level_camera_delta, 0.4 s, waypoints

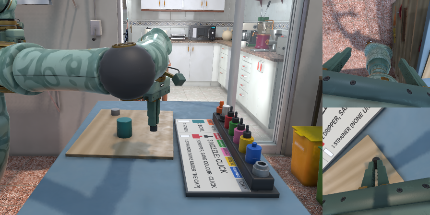R -18 269 741, -1 100 1, -45 1 -89, 7. L -566 154 1059, 0 100 0, 95 0 -32, 110. Base. Camera 384, 0 30 96, 100 -1 0

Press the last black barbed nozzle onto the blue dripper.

R632473448500552499493 L500500500 B500500500
